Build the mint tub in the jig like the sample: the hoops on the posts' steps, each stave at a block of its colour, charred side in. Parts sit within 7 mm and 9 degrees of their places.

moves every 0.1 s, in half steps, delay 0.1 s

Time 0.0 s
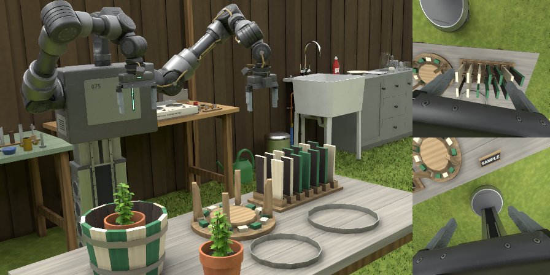C513 R435574698500600500414500450110e387497659 L549587754500600500586500550110e525501810

hold
B505500501
B517500505
B533500509
B546501513
B555501515
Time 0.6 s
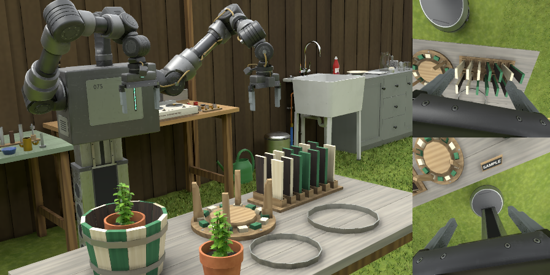C513 R440574693500600499414500448110e391497654 L553586750500600499586500552110e528501806

B557501515
B554501513
B543501512
L495496506 B529500508
B513500504
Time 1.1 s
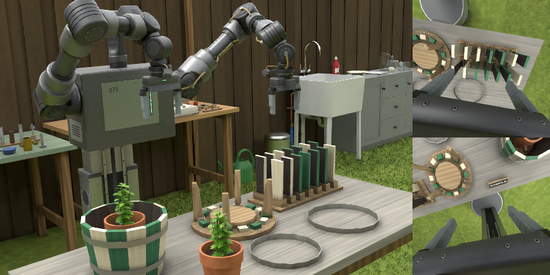C513 R459575671499600500417500444110e411497631 L569587735500600500583500556110e540501790

B503500511
B499500528
L498498507 B499500547
L502502506 B499500559
B500500563
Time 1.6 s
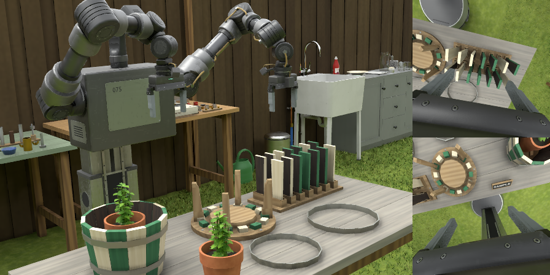C513 R464574675500600500423500436110e421497628 L568587749500600500577500564110e537501797

B500500557
B500500546
B499500528
L498498494
hold
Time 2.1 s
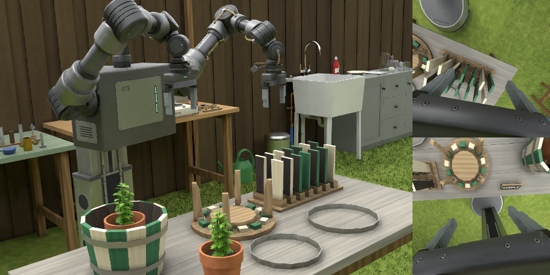C513 R473574685500600500434500425110e440497632 L563587775500600500566500575110e523501820

hold
hold
hold
hold
R509516486500504500496e493496498
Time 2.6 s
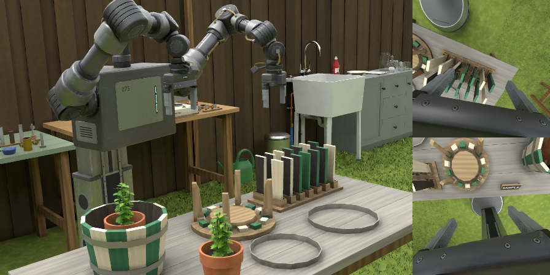C513 R473574685500600500434500425110e439497632 L564587774500600500566500575110e523501819

R519536465500510497488e495504486
R534562442500518497500e506528468
R543580427500524497481
R551594416501528494500
R553596412501528494491
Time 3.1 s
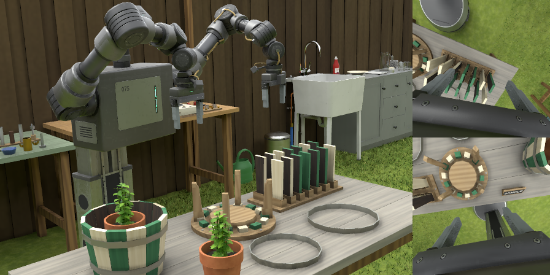C513 R480587674501600500425501434089e441502627 L564587774500600500566500575110e523501819

R554600409501528494500
R555600408501530494491
R555602408500530493500
R555602408500530493491
R555600408501528494500
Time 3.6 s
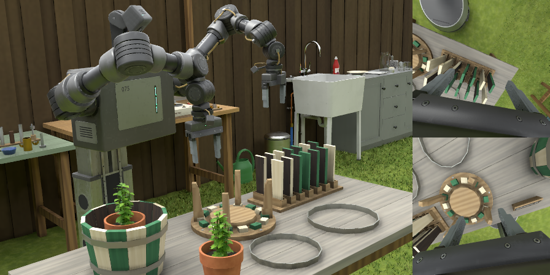C513 R494612652505600500411505454064e445521615 L564587774500600500566500575110e523501819

R557600409502528493490
R555602408502530493500
R555600408502530493491
R555600408501530494500
R555600408501530494493
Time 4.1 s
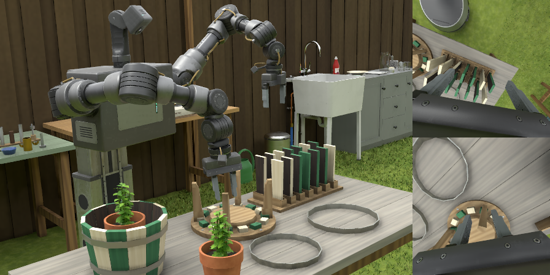C513 R508636630509600501403509477043e448541609 L564587774500600500566500575110e523501819

R553594414502528493500
R549586422502526493496
R540566440501520494500
R527548457499514496500
R516522478
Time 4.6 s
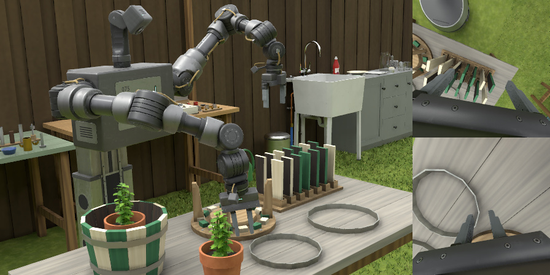C513 R519657612513599500401513498032e454560612 L564587774500600500566500575110e523501819

hold
hold
hold
R503516500
R506534501502500499496
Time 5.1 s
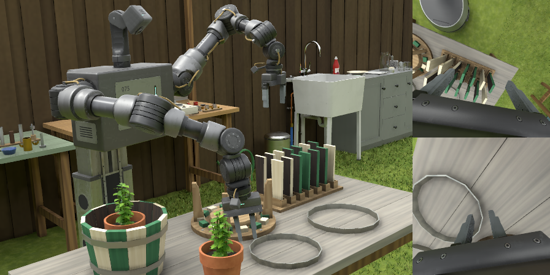C513 R520659610514599499401514499032e455563613 L564587774500600500566500575110e523501819

R507548502
R507544500500500500493
R506542501
R504534499
R502522499
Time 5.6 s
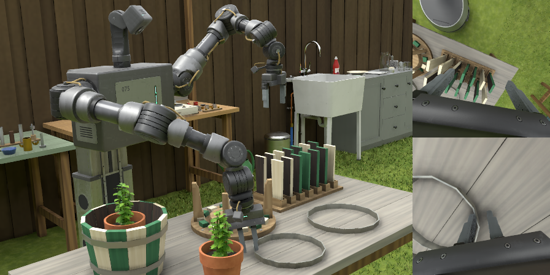C513 R522669610514599500401514499025e457571617 L564587774500600500566500575110e523501819

hold
R496506501500500500475
R494504499
hold
hold
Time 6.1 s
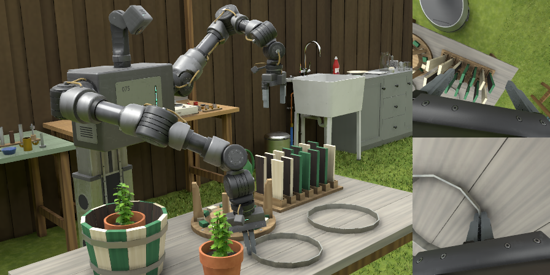C513 R523671610515599500401515499003e458573618 L564587774500600500566500575110e523501819

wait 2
R494476499
R494450499
R498412501
R496390505
R492376513502496499500
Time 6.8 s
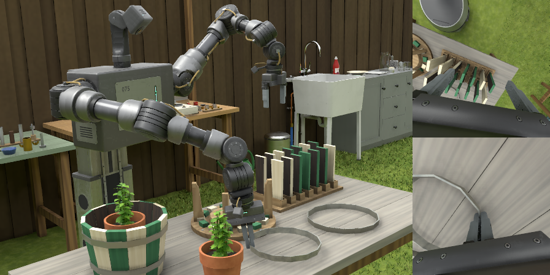C513 R522663610513599500401513499003e457566616 L564587774500600500566500575110e523501819

R487378522502494499500
R479382536500490500500
R469390549500488500500
R458406567502484499500
R449424582502480499500
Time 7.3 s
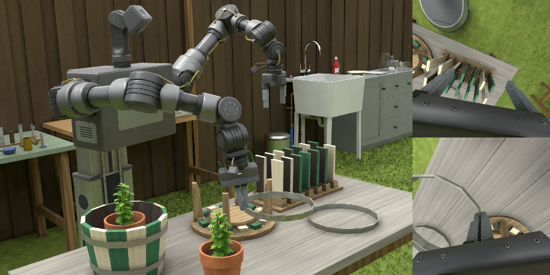C513 R518635617513599500401513494003e451545610 L564587774500600500566500575110e523501819

R441450595500476497500
R438472600502474499500
R436488604502472499500
R436496604502472499500
R434504605502474499500
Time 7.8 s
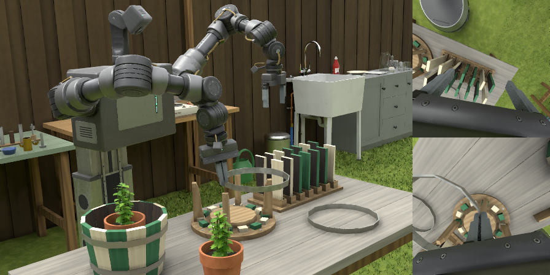C513 R504624638513599503404513475003e445535607 L564587774500600500566500575110e523501819

R439508599502476499500
R452514579502480499500
R467516553502486499500
R482514526
R494506509502498499500
